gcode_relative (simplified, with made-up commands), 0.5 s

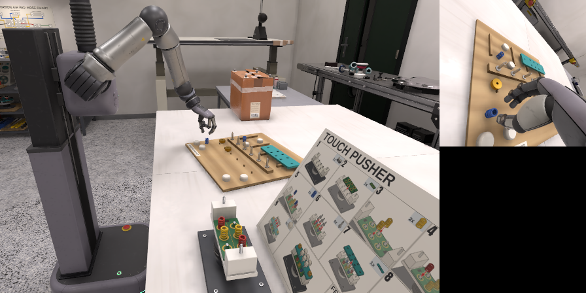R 467 8 812, 0 0 -100, 87 -50 0, 21, tips 13 23 105, 20 56 105, 5 56 105, -8 34 55. Base. Camera 303 -1099 1220, 18 90 -39, 98 -19 2

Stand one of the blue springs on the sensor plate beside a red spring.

G91 G1 X0.7 Y1.6 Z-29.7 A0.0 B0.0 C0.0 S25.8
